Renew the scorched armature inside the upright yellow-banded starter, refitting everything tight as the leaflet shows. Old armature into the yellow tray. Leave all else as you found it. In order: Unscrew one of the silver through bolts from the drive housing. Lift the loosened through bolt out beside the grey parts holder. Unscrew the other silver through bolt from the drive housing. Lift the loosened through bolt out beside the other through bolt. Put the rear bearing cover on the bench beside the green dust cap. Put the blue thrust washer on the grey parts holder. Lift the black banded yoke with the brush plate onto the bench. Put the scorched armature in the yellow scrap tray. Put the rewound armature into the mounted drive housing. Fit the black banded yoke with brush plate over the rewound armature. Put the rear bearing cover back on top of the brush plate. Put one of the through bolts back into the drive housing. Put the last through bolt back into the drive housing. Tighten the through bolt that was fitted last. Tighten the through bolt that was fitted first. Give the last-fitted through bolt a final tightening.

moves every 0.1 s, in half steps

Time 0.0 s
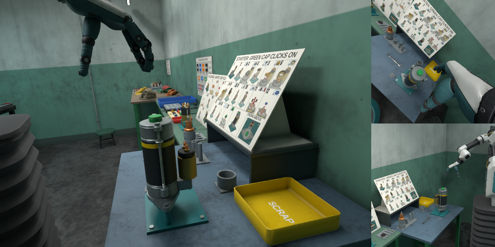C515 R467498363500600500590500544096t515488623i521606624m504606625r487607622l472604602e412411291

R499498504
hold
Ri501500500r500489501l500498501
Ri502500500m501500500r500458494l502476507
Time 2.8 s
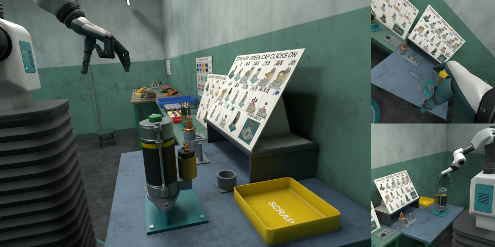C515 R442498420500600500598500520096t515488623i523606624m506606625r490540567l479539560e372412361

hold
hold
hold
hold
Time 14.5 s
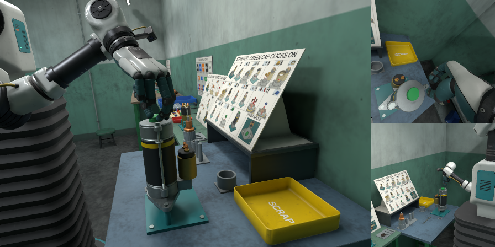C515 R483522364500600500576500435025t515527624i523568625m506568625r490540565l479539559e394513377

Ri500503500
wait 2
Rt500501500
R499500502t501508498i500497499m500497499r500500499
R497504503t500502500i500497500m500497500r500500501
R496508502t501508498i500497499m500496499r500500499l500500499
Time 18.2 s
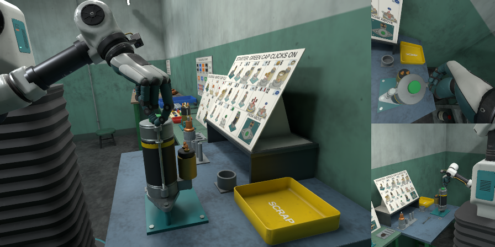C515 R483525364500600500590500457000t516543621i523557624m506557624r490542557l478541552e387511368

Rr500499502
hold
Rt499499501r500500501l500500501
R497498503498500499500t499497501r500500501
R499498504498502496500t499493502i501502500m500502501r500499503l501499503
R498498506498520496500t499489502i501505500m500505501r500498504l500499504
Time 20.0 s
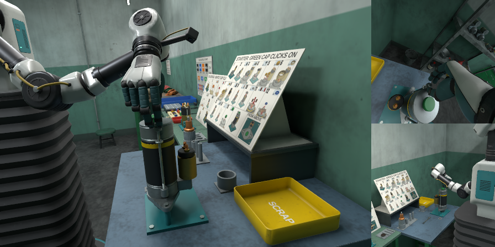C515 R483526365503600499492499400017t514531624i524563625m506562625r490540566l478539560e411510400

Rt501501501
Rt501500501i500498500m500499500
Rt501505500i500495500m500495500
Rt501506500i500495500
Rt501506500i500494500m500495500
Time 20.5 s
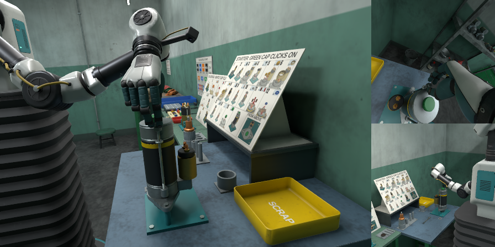C515 R483526365503600499492499400011t514532625i524558626m506559625r490540566l478539560e411510400

Rt501507500i500494500m500495500
Rt501508499i500494500m500495500
Rt501509499i500495499m500495500
Rt501507498i499497499m500500499
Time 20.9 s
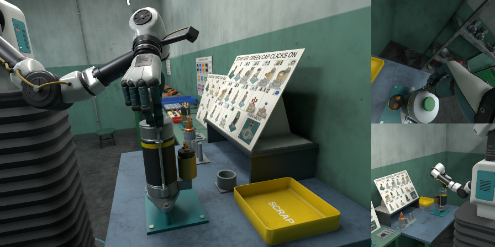C515 R483526365503600499492499400002t514535626i524553626m506553626r490540566l478539560e411510400

Rt501511496i499496498m500499498r500500499l501500498
Rt502515495i498495498m500497498r500500497
Rm500496498l501501497
R496502499499482502500r500500497
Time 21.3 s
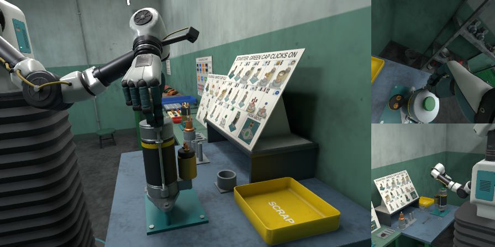C515 R483526365503600499493499400000t514537625i524552625m506553625r490540563l479539557e411510400

R496504499499456502500r500500497l501500497
R496504499499428502500r500500497l500500498
R496504499496406502500i499495498r500500497l500500498
R496504499496396502500r500500497l500500498
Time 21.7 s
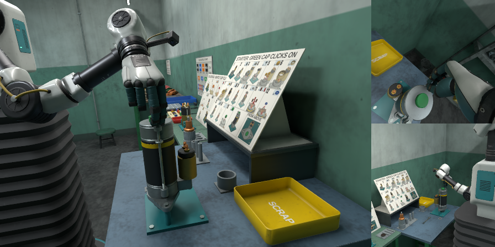C515 R483526365503600499546498411000t518538625i524553626m506551623r490540559l479540554e401516392

R497504497496392502500
R497504497496390502500t498513495m500499500r500501498l500501498
R496504499496390502500
R496504499497392503500t497513495i498494497m500501501
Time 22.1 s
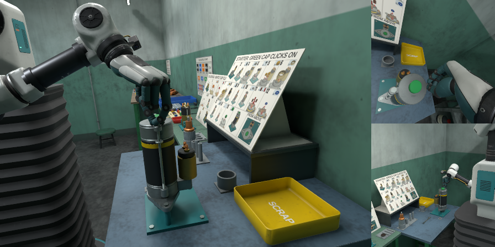C515 R483526365502600498595497469000t518539624i524554626m506550623r491541557l479541552e386511367

R497504500497396503500i498492497r499501499l500501499
R497502500499400502500
R498502499499408502500t497510497r499501499l500501499
R499504502499412502500
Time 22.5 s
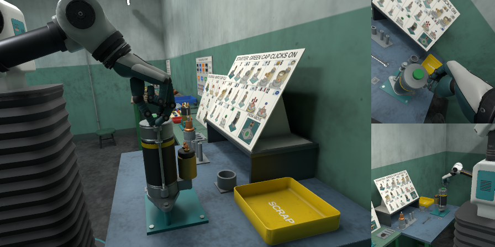C515 R483526365502600498593499536000t517540624i525555626m506552624r490542556l478542551e381495351

R500504500499412502500
R498504499499414502500
R498504499497412500500
R498504499497406500500t498508497i497491497m500498499r500501500
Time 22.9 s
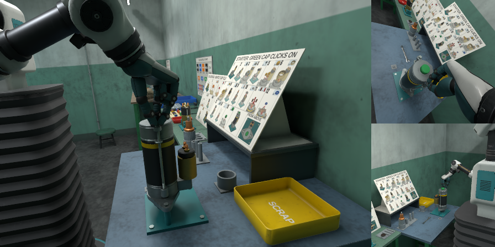C515 R483526364502600498555500584000t516541624i525555626m506552624r490542556l478542551e393494357

R499504502499406502500
R499504502499416502500
R497504503499436502500
R495504503497464500500
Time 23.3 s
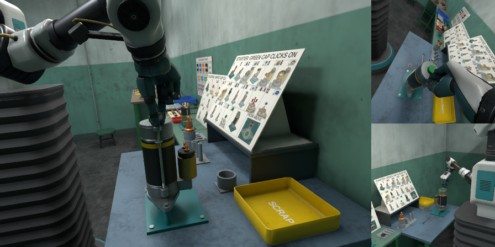C515 R484526364502600499505500600000t516541624i525555626m506552624r490543556l478542551e412488371

hold
hold
R494500500500500500500t500507498i498492497m500499500
R494496500500506500500t500503499i499497499
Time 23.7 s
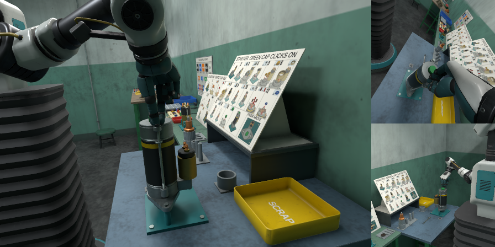C515 R484525365502600499504501600000t516540624i525554626m506552624r490543556l478542551e414487373

R494496500500528500500t500499500i500501500m500501500
R496498499500554500500t500497500i500503500m500503500
R496498499501576498500t500495500i500505500m500505500
R494498500503590497500t500492500i501511500m500509501r500499502l500499503
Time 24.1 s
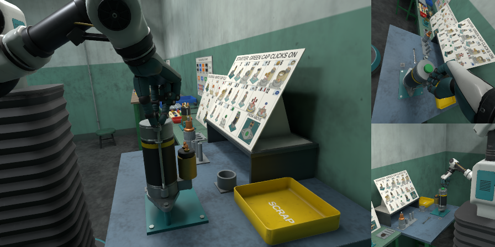C515 R483526364501600498545501589006t516536624i525559626m506555623r490543556l478542551e402493363

R495496503503590497500i500508499m500510502r500498506
R496496507503586497500i498505498m500509501r500500505l501498506
R499496510503584497500i498500499m500502501r500499503l500499503
R501496508503582497500i499498500m500499500r500500502l500500503
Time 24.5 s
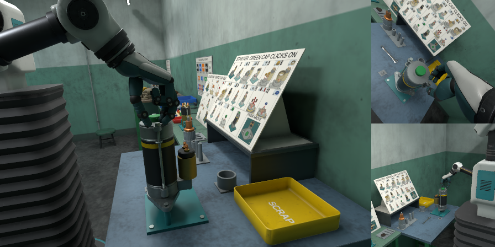C515 R483525364502600499589499545018t516531624i524565625m506564625r490541562l478540556e384493351

R500496506503584497500t499500500i500497500r500500502l500500502
R499498504503588497500i500498500r500500502
R499498504501594498500i500499500m500499500r500500502l501500501
R499498504501598498500r500500502l501500501
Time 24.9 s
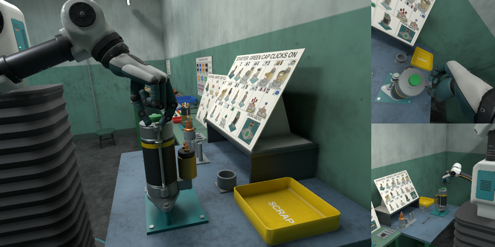C515 R483525364503600499598497482016t515531624i524563625m506563625r490541564l478540558e381502356

R500498506501602498500
R500498506503602500500r500499501
R500498506502602501500r500499501l500499501
R499498504502600501500
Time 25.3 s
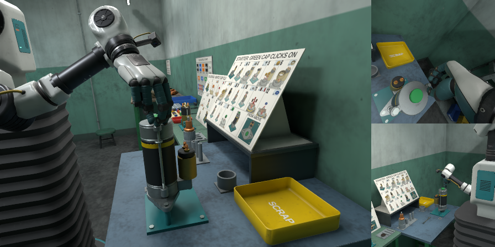C515 R483525365503600499561497421016t515531624i524563625m506562625r490540566l479539559e394516381

R499498504502600501500
R499498504502592501500
R499498504502580501500
R497502503502556501500
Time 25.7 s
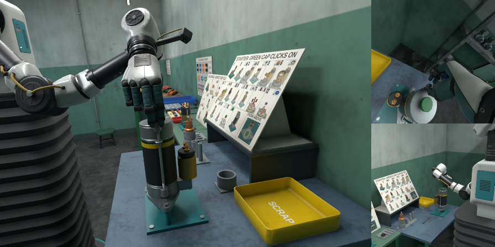C515 R484526365503600499503499400016t515531624i524563625m506562625r490540566l478539560e407513397

R497504503502534501500
R496502502499516502500
hold
Rt501500500
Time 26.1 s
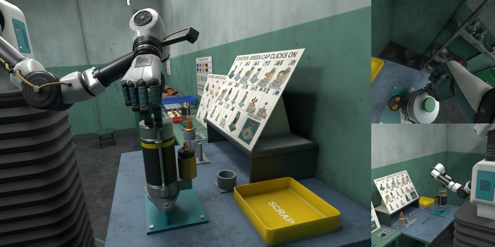C515 R483526365503600498492498400017t515531624i524563625m506562625r490540566l478539560e411510400

R499502502502498501500
hold
R497502503t501501501
Rt501504500i500496500m500496500
hold
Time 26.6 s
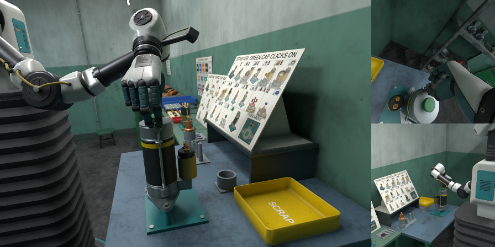C515 R483526365503600499492499400015t515531625i524562625m506561625r490540566l478539560e411510400

Rt501505500i500496500m500495500
Rt500505500i500496500m500495500
Rt500505500i500496500m500495500
Rt500506499i500495500m500495500
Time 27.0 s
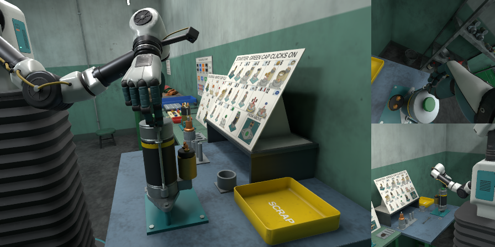C515 R483526365503600499492499400007t515534625i524557625m506556625r490540566l478539560e411510400

Rt500501499i500495500m500495500
Ri500495500m500501500
Rt501507498i499499499m500498498r500500499
Rt501512497i499499499m500497498r500500497l501501498
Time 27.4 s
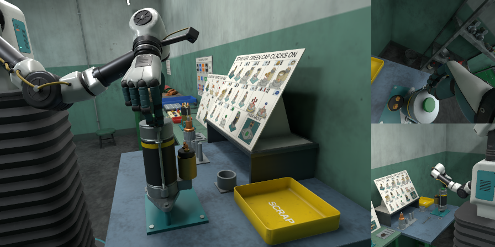C515 R483526365503600499492499400004t515534624i524552626m506553625r490540566l478539560e411510400

R497502503500494500500t501515496i499498498m500495498
R497502500499472502500r500500497l501500497
R497502500499444502500i499496498m500494497r500500497l501500497
R497502500499418502500r500500497
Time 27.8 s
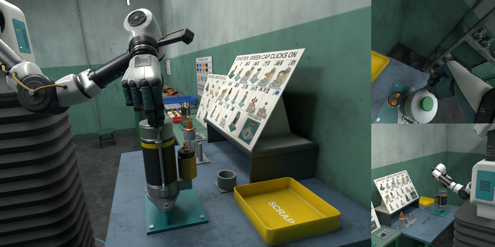C515 R483526365503600498505498400002t516536624i524553625m506553625r490540563l479539557e407513397

R497502500497402503500i499497499r500500497l500500498
R497502500497392503500m499494497r500500497l500500498
R497502500496390502500
R496502499496390502500t499512496r500501498l500501498
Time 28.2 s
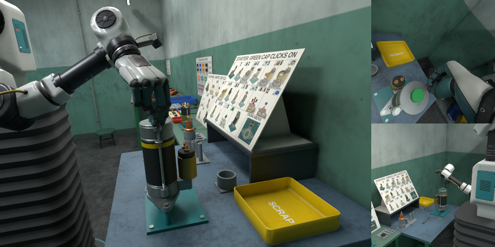C515 R483526365503600499574497433000t516537624i524553625m506550624r490540559l479540554e392516379

R496502499497390503500i499496498m500499499r500501498l500501498
R497502500499390502500t498512496i498495498m500501501
R497502500499394502500
R498500499499400502500t499510497r500501499l500501499
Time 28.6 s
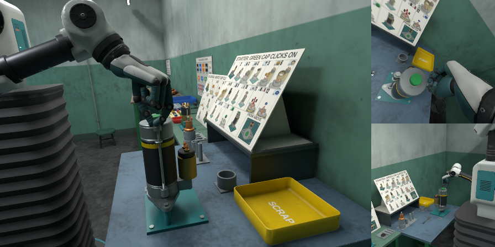C515 R483526365502600498600498504000t516539624i524556625m506550623r490541557l479541552e381500354

R500500500499408502500
R500502500499414502500
R500502500499414502500t499508497r499502499
R498502499499412502500
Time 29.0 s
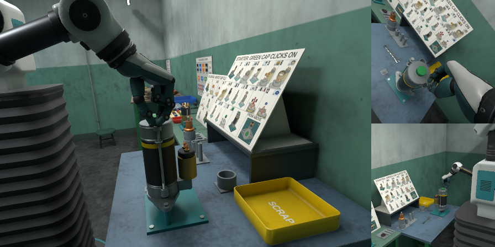C515 R483526364502600498578500562000t516540624i524557626m506550624r490542556l478541551e387494353

R498502499499408502500
R500504500497404500500
R499504502497410500500t499506498i499491497
R497504503499422502500
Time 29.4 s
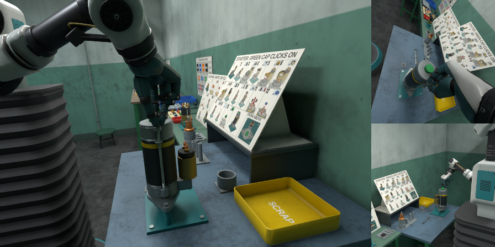C515 R483526364503600498532501595000t515541623i524557626m506550624r490543556l478542551e406491366

R496502505499448502500t499506498
R495502503
hold
Ri497491497
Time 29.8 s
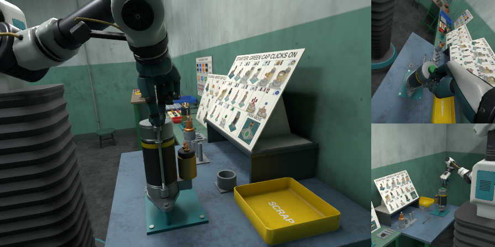C515 R484526364502600499503501600000t514540623i525556626m506550624r490543556l478542551e414487373

Rt500506498
R495498503t500502499i499496499
R495496503500502500500t500499500i501501500m500501500
R496496502500522500500t500497500i501503500m500503500
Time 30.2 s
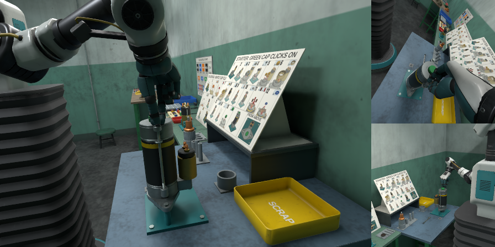C515 R484526364502600498504501600000t514539623i525556626m506550624r490543556l478542551e414487373

R494496500501548498500t500496500i500505500m500506500
R494496500503572497500t500493500i500506499m500511501r500498504l500499503
R493496502503588497500t501495500i499506499m501512501
R495494506503590497500t501497501m501510502r500498507l501498506
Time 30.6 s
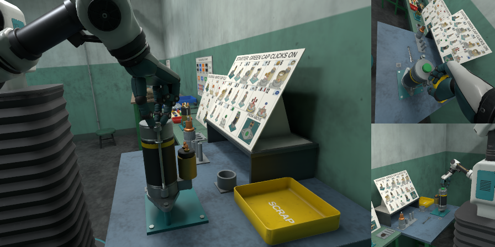C515 R483526364501600498557501582016t514533623i525564625m506563625r490541559l478540554e397494360

R498494509503586497500i498502500m500503501
R501496508504582495500t500499501i499499501m500499501r500500504l500500503
R499498507503584497500i500498500r500500502l500500502
R498496506503586497500i500498500m500498500r500500502
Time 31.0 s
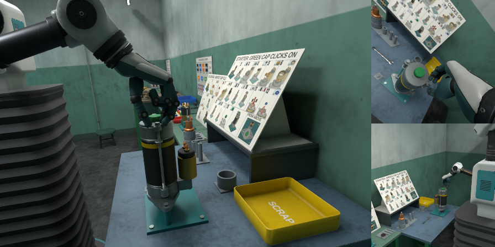C515 R483525364502600498594499534017t515531625i524563625m506563626r490540564l478539558e382494351

R499496504503588497500r500500502
R500498503504596498500l501500501
R502498504504600498500
R502498504501600498500
